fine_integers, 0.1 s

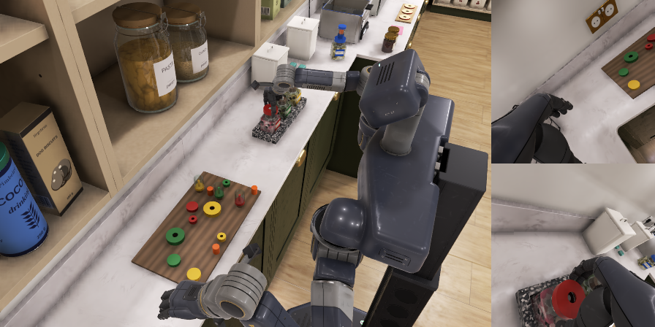R 524 -460 132, -1 0 -100, 62 -79 -1, 66, tips 15 7 125, 24 87 125, 6 87 126, -10 42 58, -22 41 52. L 299 457 259, 0 0 -100, -100 0 0, 96, tips 15 12 123, 21 -106 124, 4 -106 125, -13 -107 122, -28 -104 102. Base. Camera 37 760 1047, 32 -66 -68, -90 -44 0
52361,-45989,13184,-29650,-10251,122,6553,1469,674,12457,2385,8720,12543,626,8733,12573,-1046,4244,5759,-2207,4063,5237,29900,45708,25874,22194,-22197,-25,9600,1508,1200,12309,2108,-10566,12423,400,-10620,12530,-1252,-10690,12154,-2812,-10437,10222,0,0,0

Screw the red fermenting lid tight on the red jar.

52309,-46052,13198,-26852,-16207,-8,6837,1476,617,12454,2383,8870,12539,623,8980,12571,-1049,4058,6365,-2148,3970,5588,29866,45701,25927,22191,-22190,-28,9600,1508,1199,12309,2108,-10566,12423,400,-10620,12530,-1252,-10691,12154,-2812,-10437,10222,-17,-13,-1
